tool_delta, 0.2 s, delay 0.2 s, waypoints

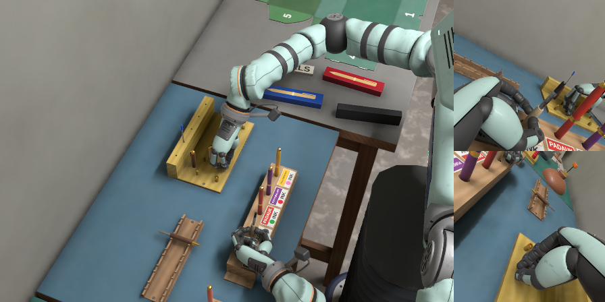R -7 1114 846, 0 100 1, -60 1 -80, 0, tips 13 33 104, 18 44 106, 3 47 107. L 49 1087 656, 7 23 97, 100 -2 -6, 0, tips 15 -30 90, 16 -48 91, 5 -37 54. Base. Camera 1999, 0 78 62, 100 0 0

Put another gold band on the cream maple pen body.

R500499473500500501499t500503499i500499499m500496498 L501501500500501500499t500498499i500504497m500501501 B500500500
